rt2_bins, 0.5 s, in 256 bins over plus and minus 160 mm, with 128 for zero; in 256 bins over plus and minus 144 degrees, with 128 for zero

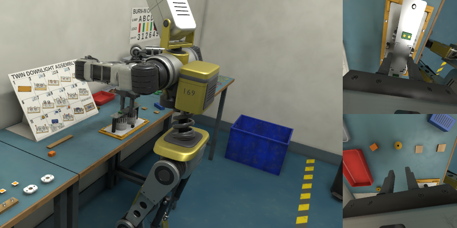R 420 -371 122, 1 0 -100, -99 -15 -1, 28. L 310 -131 98, 1 0 -100, -100 3 -1, 37. Base. Camera -421 1150 713, 33 -86 -38, -90 -41 13

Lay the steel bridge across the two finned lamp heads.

0 128 128 128 128 128 128 191 128 128 121 128 128 128 191 128 128 128
